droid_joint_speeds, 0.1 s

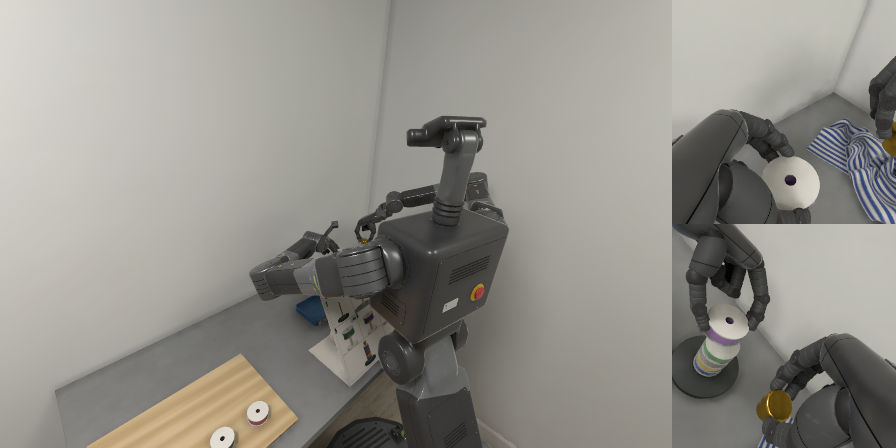R joints 103 52 -119 102 78 -35 25, 512 -210 220, 0 0 -100, 85 53 0, 23, tips 16 27 124, 24 66 126, 6 65 126, -11 43 56, -22 42 51. L joints 59 21 -75 80 60 -32 60, 537 -89 173, -15 -69 -71, -98 22 -1, 45, tips 15 -15 124, 24 -77 125, 6 -74 125, -10 -42 56, -22 -42 51. Torso joints 397. Base. Camera -401 576 828, 75 -52 -41, -54 -84 6

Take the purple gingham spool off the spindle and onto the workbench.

[0.00, 0.00, 0.00, 0.00, 0.01, 0.00, -0.01, 0.91, 0.000, 0.000, 0.000, 0.000, 0.000, 0.000, 0.000, 0.000, 0.000, 0.000, 0.000, 0.000, 0.000, 0.000, 0.000, -0.12, 0.29, -0.13, 0.60, -0.07, 0.01, -0.12, 0.68, 0.000, 0.000, 0.000, 0.000, 0.000, 0.000, 0.000, 0.000, 0.000, 0.000, 0.000, 0.000, 0.000, 0.000, 0.000, -0.001, 0.000, 0.000, 0.00]
